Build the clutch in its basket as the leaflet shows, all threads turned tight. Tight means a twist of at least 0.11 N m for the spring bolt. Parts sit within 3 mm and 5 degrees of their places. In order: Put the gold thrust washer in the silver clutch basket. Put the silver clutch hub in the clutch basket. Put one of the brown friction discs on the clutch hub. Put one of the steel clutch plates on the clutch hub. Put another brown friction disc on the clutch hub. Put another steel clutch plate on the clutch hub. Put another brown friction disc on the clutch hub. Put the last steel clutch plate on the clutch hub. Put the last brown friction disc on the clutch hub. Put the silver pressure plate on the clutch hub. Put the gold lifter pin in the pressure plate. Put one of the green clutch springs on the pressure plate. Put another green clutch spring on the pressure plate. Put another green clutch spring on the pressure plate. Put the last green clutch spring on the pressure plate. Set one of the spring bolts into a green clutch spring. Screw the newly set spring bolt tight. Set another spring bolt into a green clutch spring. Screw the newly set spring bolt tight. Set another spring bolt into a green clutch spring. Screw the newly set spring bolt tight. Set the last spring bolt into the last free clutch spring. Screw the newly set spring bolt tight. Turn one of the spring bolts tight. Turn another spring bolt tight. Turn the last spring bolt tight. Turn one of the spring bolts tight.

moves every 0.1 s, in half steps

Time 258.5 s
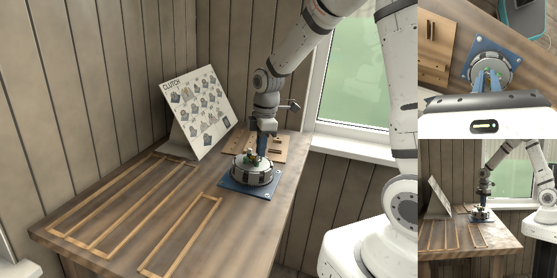C526 R540606438500600500501500400013e574483379

R500528498500618500500
R500528498498596500500
R500528498498570500500
R500528498498540500500
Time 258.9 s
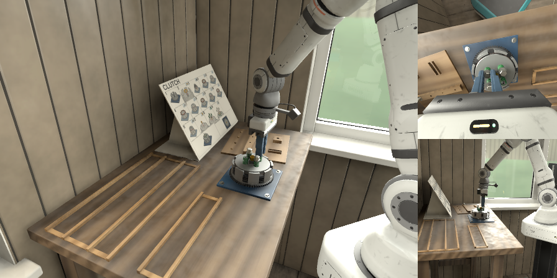C526 R540606438500600500446500416014e574483379

hold
hold
hold
R500514498
R500500498498502498510
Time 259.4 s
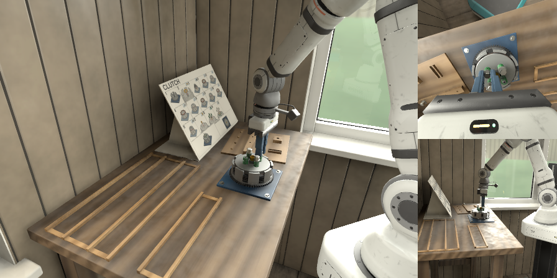C526 R540606438499600500443500418014e574482379

R500498498500502498503
R500498498500502500500
hold
hold
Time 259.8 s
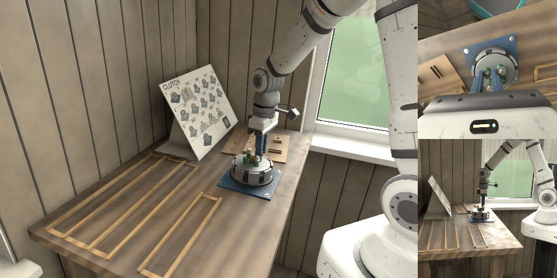C526 R540605438500600500442500418017e575482379

hold
hold
hold
R499474504500498500500
R502450513500490500500
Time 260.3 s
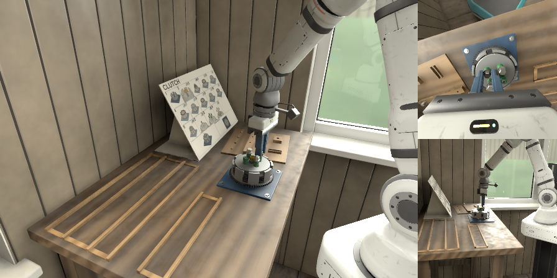C526 R540604438500600500443500418017e575482378

R506450544500462500500
R511472580500432500500
R512496606500412500500
R513508612500406500503
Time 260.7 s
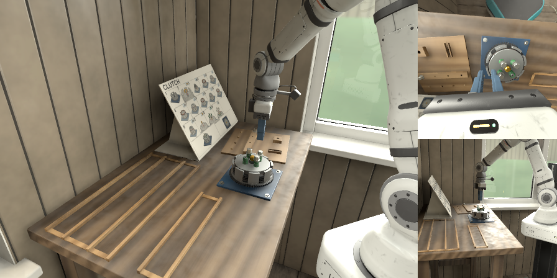C526 R542597449500600500472500404017e576484383

R514514610500402498500
R513516612500402498504
R513518614502402500500
R515516613502404500500
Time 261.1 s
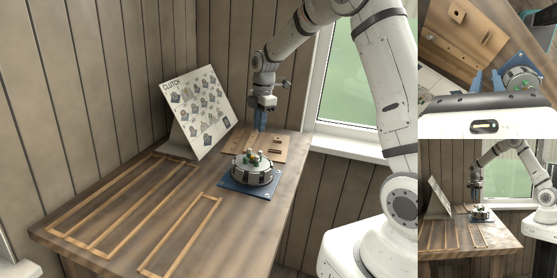C526 R544600475500600500546500411021e574494400

R515516613500404500500
R513516612500402498500
R513518612502402500503
R514518610502404500500
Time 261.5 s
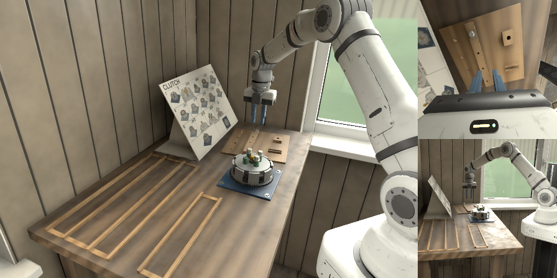C526 R547603498500600499592500460024e573508416

R514524609502406500500
R511536602500414498500
R509552569500440500500
R503562535502470500500
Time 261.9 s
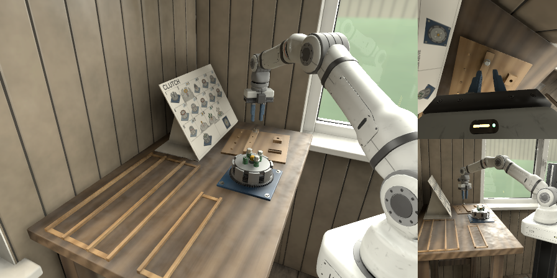C526 R550611517500600499599500516024e573529430

R500544510504490501500
R500520502
hold
R500500500500500500500
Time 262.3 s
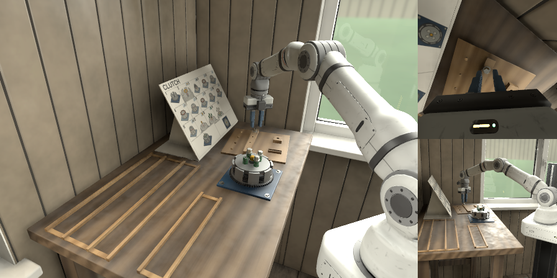C526 R550617518500600500598500521024e573532431

hold
hold
hold
R498512500
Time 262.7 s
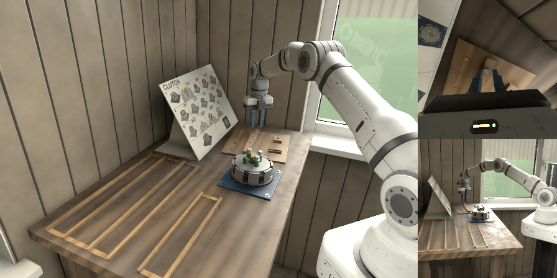C526 R550617518500600500598500521024e573532431

R498522502500502500500
R498528502
R500522502
R500512500
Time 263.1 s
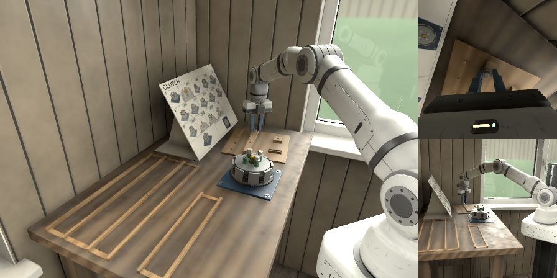C526 R549622519500600500598500520024e572535432

hold
hold
R500500500500500500476
hold
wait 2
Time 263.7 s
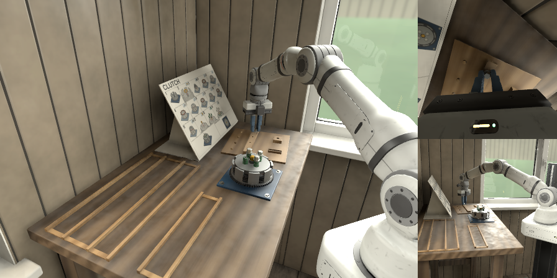C526 R549622519500600500598500520013e572535433

hold
hold
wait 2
R498472498500498500500
R498446489500490500500
